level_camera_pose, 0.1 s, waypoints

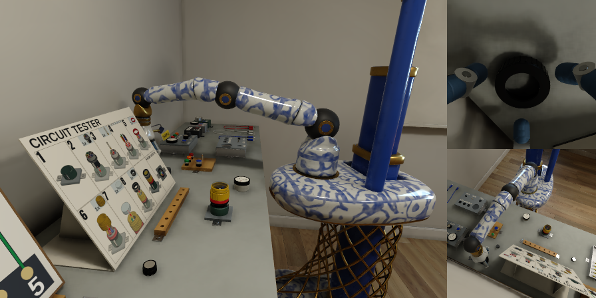R -314 357 981, -5 100 0, 38 2 -92, 71, tips 0 -44 147, 38 22 147, -38 22 147. Base. Camera 390, 1 29 96, 100 -3 0
R422589495495600500538502408071t500500500i500500500m500500500 B500500500

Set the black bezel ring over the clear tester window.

R422591495495600501538503408072t500501500 B500499500
